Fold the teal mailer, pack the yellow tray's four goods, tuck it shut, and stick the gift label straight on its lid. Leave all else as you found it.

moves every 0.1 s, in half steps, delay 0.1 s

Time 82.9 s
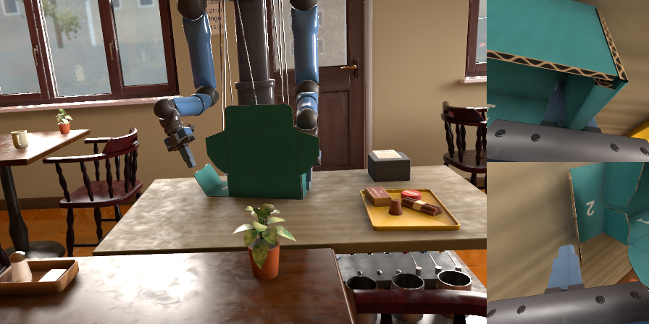C515 R446601619539586467585453476000e455549713 L538617589489591460596500473013e556550690

R547574497490506494500
R547564491492504493500
R535538490
R526512490
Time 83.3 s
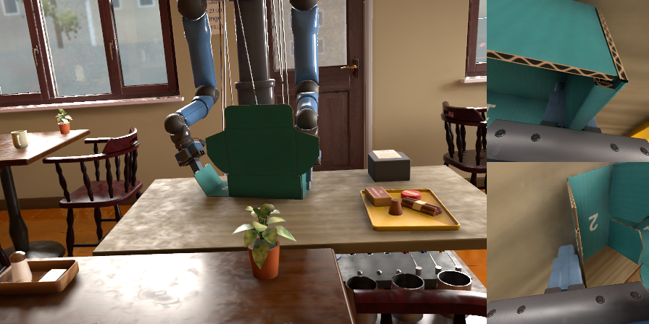C515 R456616618542582461581447475000e454548715 L538617589489591460596500473013e556550690

R517498494
R512492497
R512480497
R514468498
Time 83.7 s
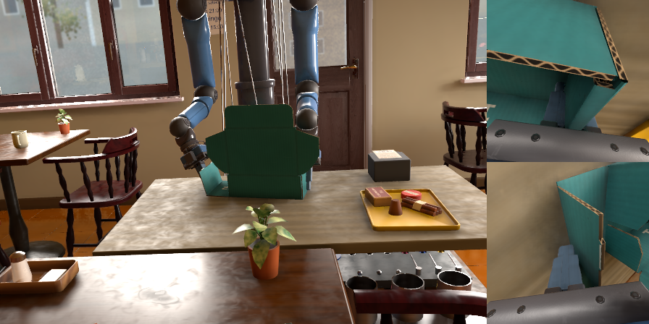C515 R459615617541582461581447475000e453548716 L538617589489591460596500473013e556550690

R520462495
R525462492
R529464491499500503500
R532466489497502508500
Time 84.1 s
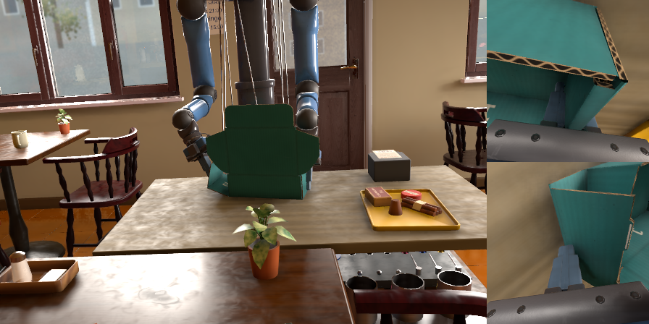C515 R464607616541582461582448475000e451548717 L538617589488591460596500472013e556550690

R533470486495504513500
R532476484494504514500
R521486488
R506496495498502501500
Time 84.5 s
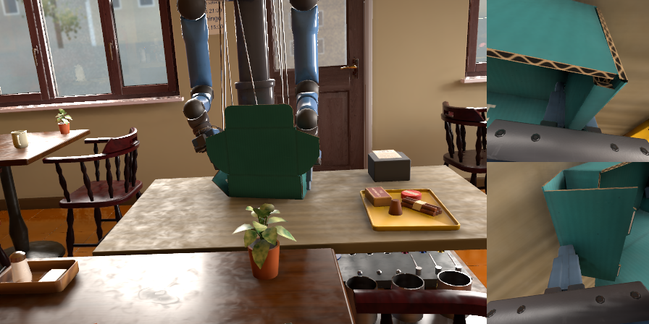C515 R470601613532584457586455475000e448548718 L538617589489591460596500473013e556550690

hold
hold
R511496490499502512535
R523492482497502521540
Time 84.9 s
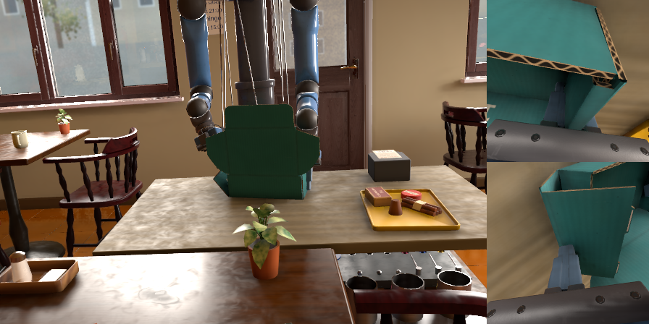C515 R471601613530585456586456474000e447548717 L538617589489591460596500473013e556550690

R533490477493502523540
R538496477492504521540
R535502481497504517540
R529506482502502514540 L498506501498502501506
